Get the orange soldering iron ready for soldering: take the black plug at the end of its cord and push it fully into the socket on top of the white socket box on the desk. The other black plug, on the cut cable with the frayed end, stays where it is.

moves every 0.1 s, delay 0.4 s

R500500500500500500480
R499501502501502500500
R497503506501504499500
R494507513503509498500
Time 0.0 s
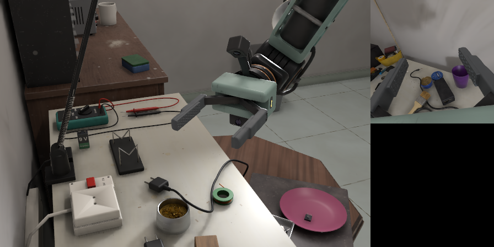C529 R501565357445507417417504555080e573480378

R490511521504514496500
R486515528506518495500
R485516532507521494500
R485517534507522494500
R486518534506522493500
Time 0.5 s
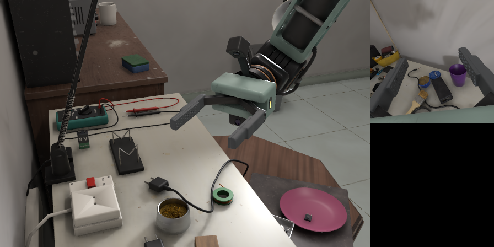C529 R500565358443508418418504558080e574480378

R486519535505522493500
R486519535505522492500
R487519535505522492500
R488519534504522492500
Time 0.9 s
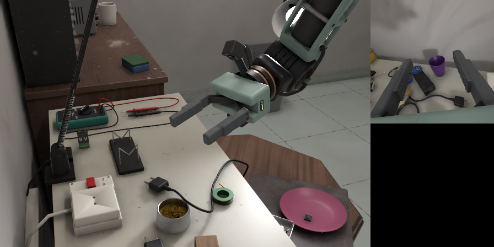C529 R494572370425519437436503577060e575478378

R488520534504522492500
R489521534503522491500
R490521533502522491500
R491522532501522491500
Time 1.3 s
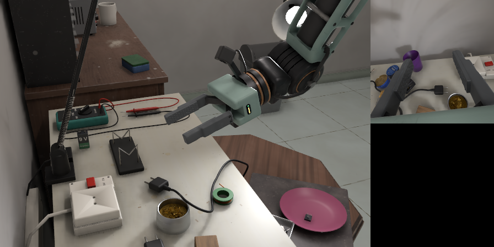C529 R489578382413529460459503591060e575478377

R492522530501522491500
R492522529501522491500
R492523527500522491500
R493524527499522491500
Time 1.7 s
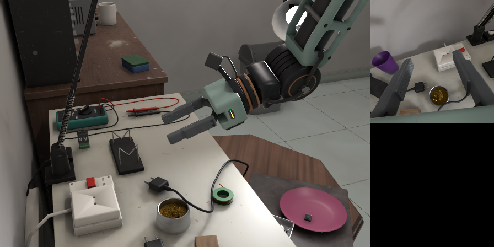C529 R485586395409540485485502599060e573478376

R494525525499522491500
R495525522498522491500
R495526520498522491500
R496528518497522491500e461517468
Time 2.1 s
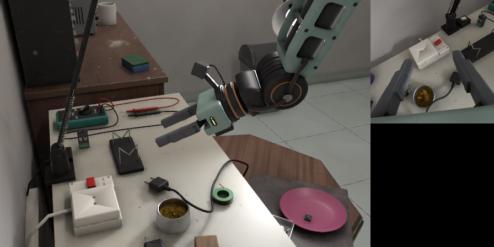C529 R482594405414549510512502599060e567480373

R497528515497521492500e454520457
R497525511497519493500e449524447
R497519508497515495500e456524450
R498512505498511496500e469519461
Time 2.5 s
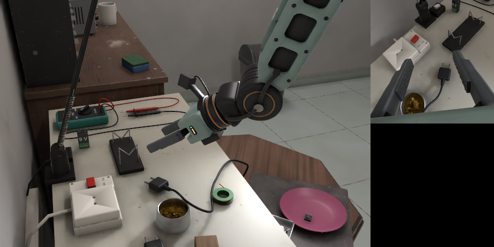C529 R480602413423558528535501594060e558484367

R499506503e483512477
R499502501500503499500e492505488
Re497502495
hold
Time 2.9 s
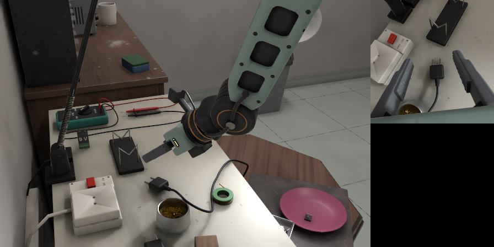C529 R479613418439567543558501581060e543492352

hold
hold
hold
R503505497500500500486
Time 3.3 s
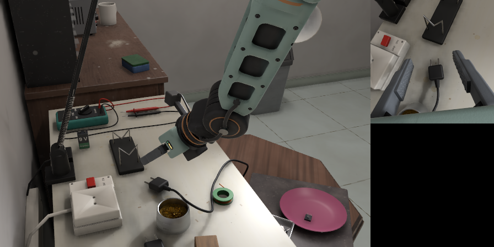C529 R478615419443569546563500578060e539495346

R505512495e490512489
R506523493500501500500e482524481
R504530494e477536476
R501534497501502501500e479541480
R498533501e483541485
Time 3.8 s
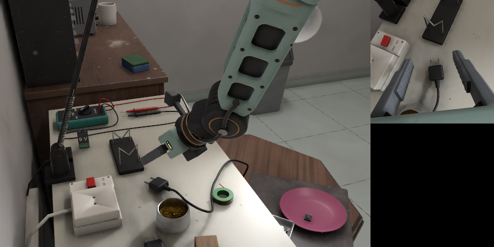C529 R478615419443568546563500578060e538495346

R496527503e489533492
R496520503500500500500e493525496
R498513503e496516497
R498508501500500500460e498509498
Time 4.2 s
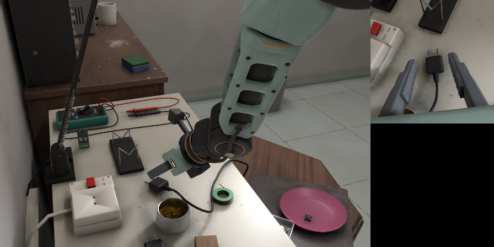C529 R480623417444569546564500577046e532506339

R499504501500500500460e499506500
R499501501500500500460e500502501
R500501502
R499501501
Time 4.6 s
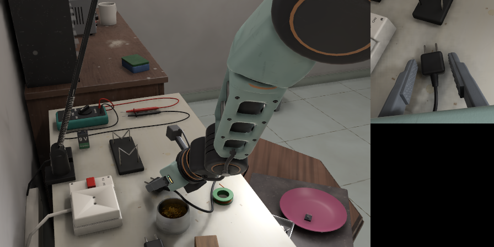C529 R479633418444568547564500577046e529516337

R499501500500500500465
R500501500
hold
hold
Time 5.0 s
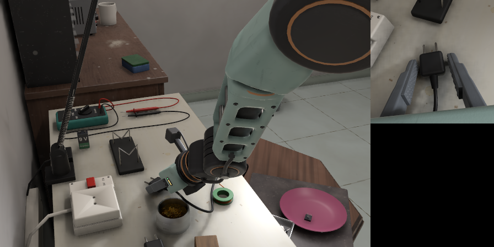C529 R478634419444568547564500577043e529517337

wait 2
R500497500498501501500
R500494499495503503500
R499488499491505506500
R498482497487507509500
R497478497485509510500
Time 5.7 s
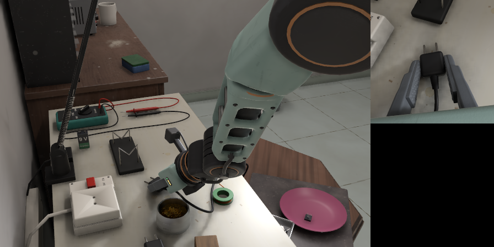C529 R478635419444568547564500577033e528518337

R495477495483510510500
R494479494482510510500
R493480493481510510500
R493481493481510509500
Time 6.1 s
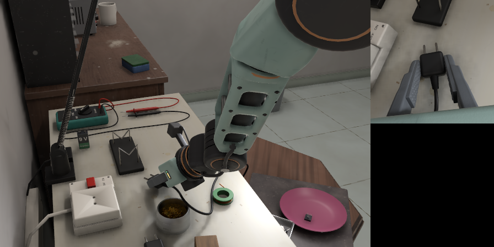C529 R478632419443569545567508574033e531512342

R491482491481510508500
R490483491481510508500
R490485490481511507500
R489485490481511507500
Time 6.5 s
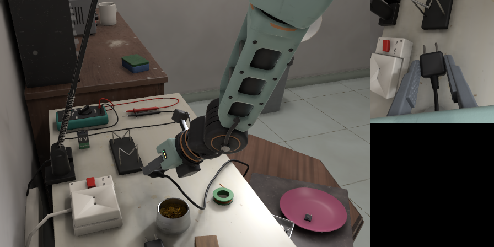C529 R476625417439570538573531560033e539501353

R489487488481511506500
R488488489481511505500
R488489488481511505500
R487490488481511504500
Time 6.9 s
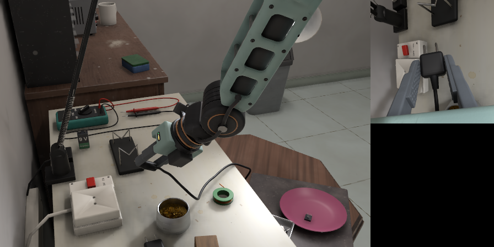C529 R472618413436572528576553538033e548495363

R487491488481511504500
R487492488480511503500
R487493488480512503500
R487495488480512502500
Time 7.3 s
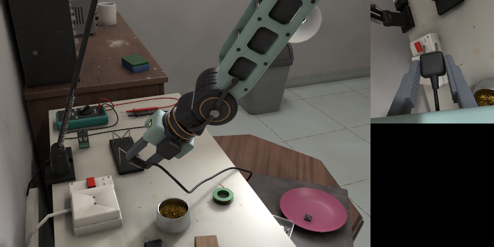C529 R468614409435573520576564513033e557493372

R486495488481512502500
R487497488481512501500
R488498489481512500500e509518514
R488499488481512499500e508521514
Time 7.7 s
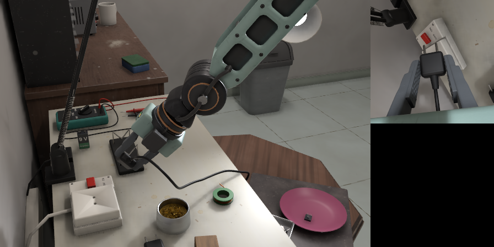C529 R463611405435575511573566486033e564496381

R488499490481512499500
R489501490481513499500
R489502491481513498500
R490502491481513497500e499521506
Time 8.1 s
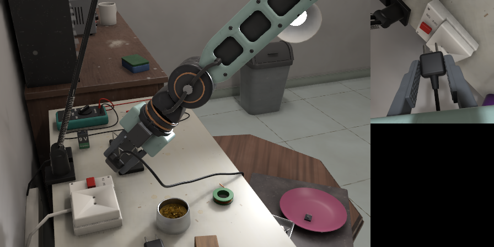C529 R459610400435576503569560460033e567502386

R490503492482513496500e500521505
R492504493482513496500e501523506
R493505495482513496500e499524505
R494506496482513495500e500524504
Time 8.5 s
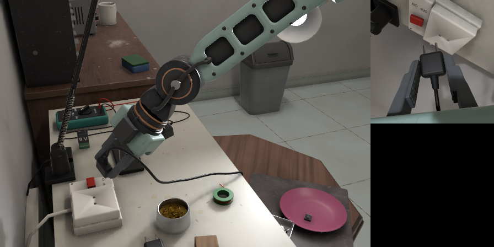C529 R454610397437577496561547436033e569509390

R495507497483513495500e498522502
R496507497485513494500e497518500
R498506498487511495500e495513499
R499505499490508496500e495511499
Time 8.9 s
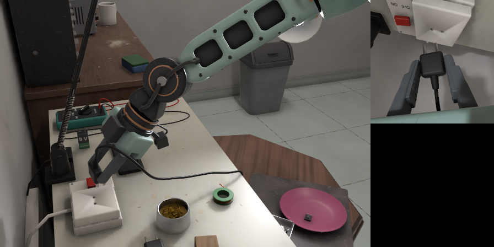C529 R451612394440579488551527419033e569517392

R499503500494505497500e496506498
R500502500497503498500
hold
R501499500
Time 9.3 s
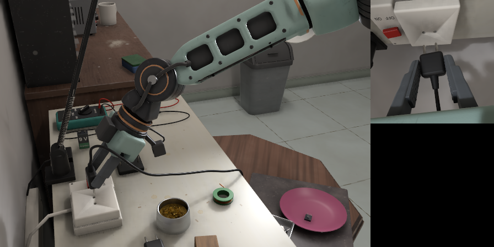C529 R450614393443580481539506408033e568524392

hold
hold
R500502500499501500500
R500505501e502509502
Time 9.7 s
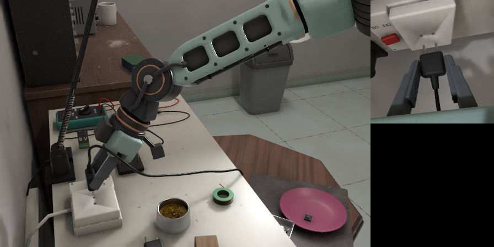C529 R449615393444580480534500406033e567525391

R500508501499502500500e503510502
R501508501e504511503
R500507501500501501500e502507501
R500506500e501507501
R500506500
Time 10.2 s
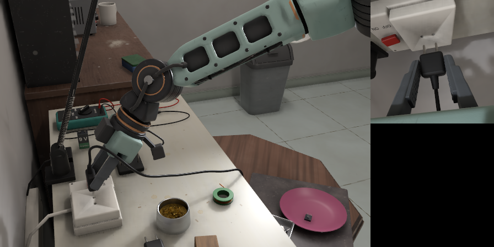C529 R449616393444580480534499406033e567526392

R501506500
R501504500
hold
hold
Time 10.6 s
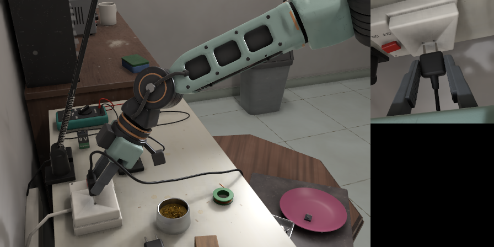C529 R449619394443580480532499405033e567530392

R500505500
R500511500
R500515500
R501517499
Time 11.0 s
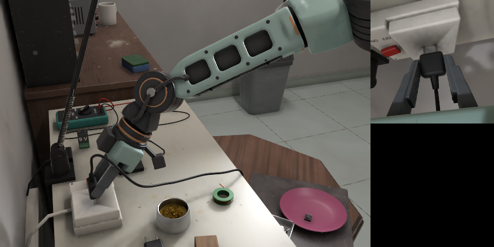C529 R449621394443580480532499405033e568531392

R501515499
R501517499
R501517499
hold
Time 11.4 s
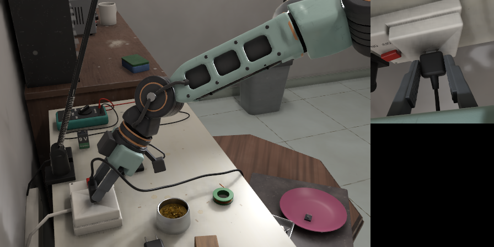C529 R449623394443579480532499405033e567533392

R501510499
R501505499
R501501499
R501497499
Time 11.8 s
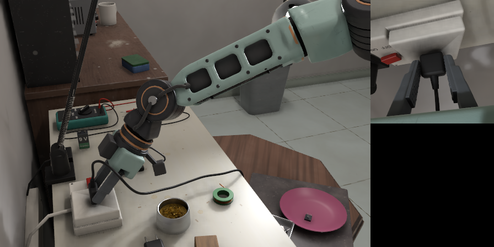C529 R449624394442579480532500405033e567535392

R501496499
hold
hold
R501496499500500500517
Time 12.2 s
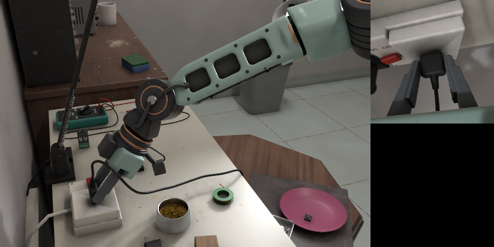C529 R449624394443579480532499405033e567534392

hold
hold
hold
R501496499
hold
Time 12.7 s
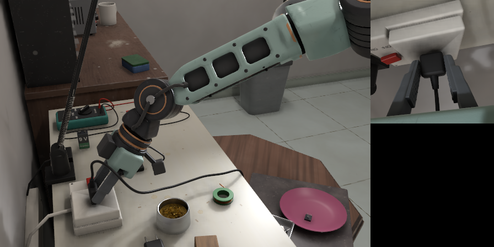C529 R449624394443580481532500405033e567533392

R500498500
R503495501
R508490503
R517482506
R526475508500500500530
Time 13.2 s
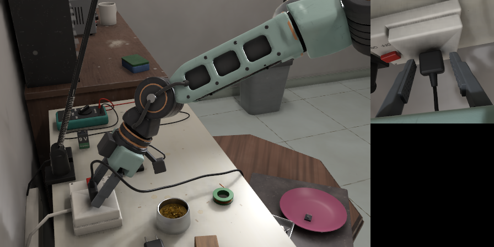C529 R450623394443580480532499405050e567533392

R533471511
R536472511
R535475511
R531479510499499500500
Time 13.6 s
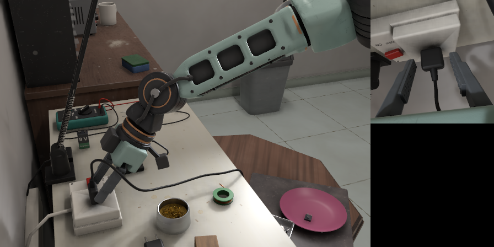C529 R452621395443580480532499405050e570530394

R524485508
R516490505
R508495502
hold
